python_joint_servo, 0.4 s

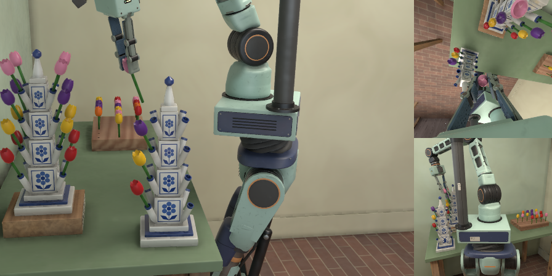R joints -28 23 39 87 -15 90 18, 274 348 431, -9 -25 -96, 78 -62 8, 25. Torso joints 425. Base. Camera -146 1579 643, 17 -94 -29, -98 -19 3
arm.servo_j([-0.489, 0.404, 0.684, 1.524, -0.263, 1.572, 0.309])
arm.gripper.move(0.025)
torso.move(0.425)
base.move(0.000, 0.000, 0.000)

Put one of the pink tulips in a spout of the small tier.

arm.servo_j([-0.714, 0.630, 0.702, 1.177, -0.320, 1.762, 0.322])
arm.gripper.move(0.000)
